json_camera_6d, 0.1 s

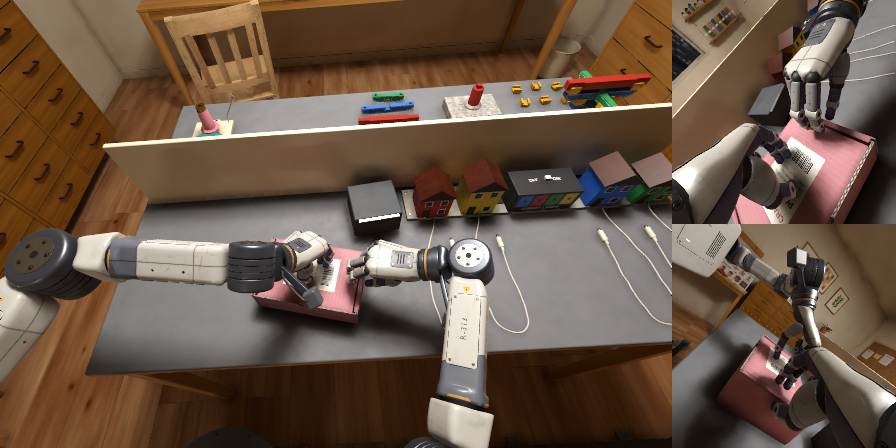R 55 118 660, -43 39 81, -88 -38 -29, 22, tips 15 28 124, 24 65 125, 6 65 125, -10 40 66, -22 39 59. L -42 99 673, 6 53 85, -59 71 -39, 30, tips 14 -24 124, 24 -69 125, 6 -69 125, -10 -41 66, -21 -39 59. Base. Camera 696, -5 -55 -83
{"right": {"position": [0.055, 0.118, 0.660], "rotation": [-0.192, 0.841, -0.506, -0.880, -0.375, -0.291], "gripper": 0.022, "thumb": [0.015, 0.028, 0.124], "index": [0.024, 0.065, 0.125], "middle": [0.006, 0.065, 0.125], "ring": [-0.010, 0.040, 0.066], "little": [-0.022, 0.039, 0.059]}, "left": {"position": [-0.042, 0.099, 0.673], "rotation": [0.806, 0.475, -0.353, -0.589, 0.706, -0.394], "gripper": 0.030, "thumb": [0.014, -0.024, 0.124], "index": [0.024, -0.069, 0.125], "middle": [0.006, -0.069, 0.125], "ring": [-0.010, -0.041, 0.066], "little": [-0.021, -0.039, 0.059]}, "base": [0.000, 0.000, 0.000]}

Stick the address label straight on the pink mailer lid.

{"right": {"position": [0.056, 0.118, 0.660], "rotation": [-0.192, 0.841, -0.506, -0.879, -0.376, -0.292], "gripper": 0.022, "thumb": [0.015, 0.028, 0.124], "index": [0.024, 0.065, 0.125], "middle": [0.006, 0.065, 0.126], "ring": [-0.010, 0.040, 0.066], "little": [-0.022, 0.039, 0.059]}, "left": {"position": [-0.021, 0.103, 0.673], "rotation": [0.806, 0.474, -0.355, -0.588, 0.708, -0.391], "gripper": 0.029, "thumb": [0.017, -0.025, 0.124], "index": [0.024, -0.069, 0.125], "middle": [0.007, -0.070, 0.125], "ring": [-0.010, -0.041, 0.065], "little": [-0.022, -0.040, 0.059]}, "base": [0.000, 0.000, 0.000]}
